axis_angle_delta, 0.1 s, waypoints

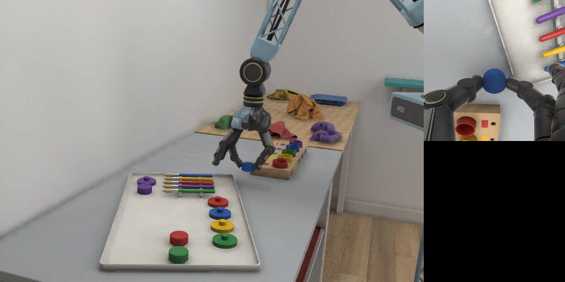R 588 -169 80, 1 0 -100, 86 -51 1, 34, tips 0 -30 175, 30 95 176, 0 28 177, -30 100 175. Base. Camera 962 1182 510, -18 -95 -25, -98 18 4

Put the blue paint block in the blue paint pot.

position: -4.5 -5.2 0.3; rotation: -0.87 0.50 -0.01 0.7; gripper: 2.0; thumb: 0.0 0.7 -0.2; index: 0.0 0.0 0.0; middle: 0.0 -1.1 -0.3; ring: 0.0 0.0 0.0
base: 0.0 0.0 0.0
